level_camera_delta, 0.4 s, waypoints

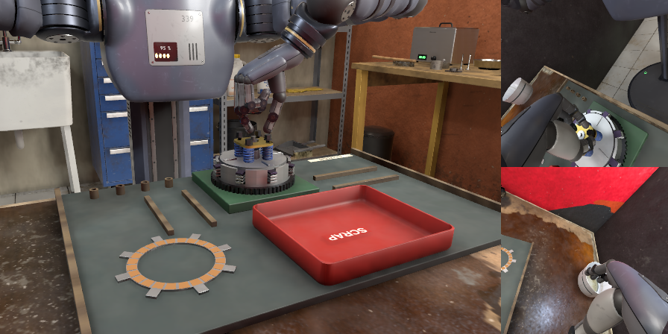R -341 -29 506, 0 100 0, 1 0 -100, 96, tips 15 -12 123, 21 106 124, 4 106 125, -13 107 122, -28 104 102. L 16 154 694, 0 100 0, 100 0 3, 6, tips 15 -32 125, 16 -62 125, 6 -43 74, -10 -40 66, -21 -39 59. Camera 268, 1 31 95, 100 -2 0

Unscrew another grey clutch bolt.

R500500500 L499501500500603500500t500500500i500501500m500500500r500500500l500500500
